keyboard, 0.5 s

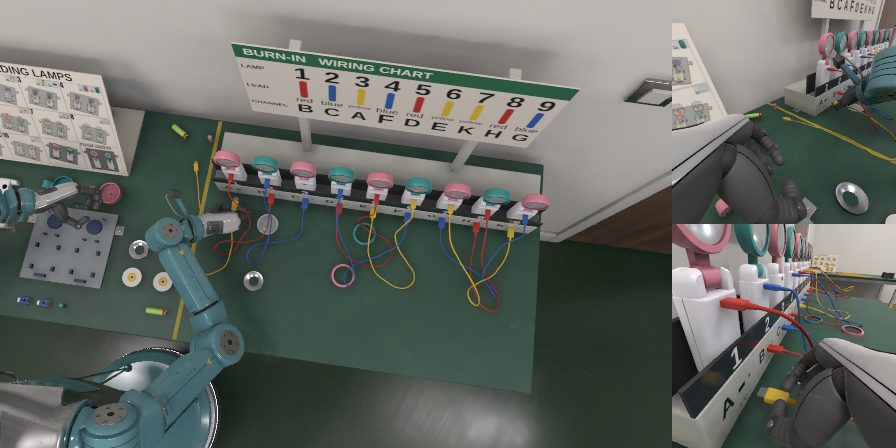R -250 1323 374, 13 79 59, 98 -1 -20, 4, tips 18 33 106, 18 60 108, 6 44 66. L -579 1257 335, 51 79 -35, -56 0 -83, 12, tips 17 -28 106, 17 -66 108, 6 -44 74. Base. Camera 1357, 1 97 24, 100 -1 0

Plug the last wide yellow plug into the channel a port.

R> d3 r1 w19 i1 j1 x4 thumb 0 3 -2 index 0 -2 -1 middle 0 1 -3 L> x1
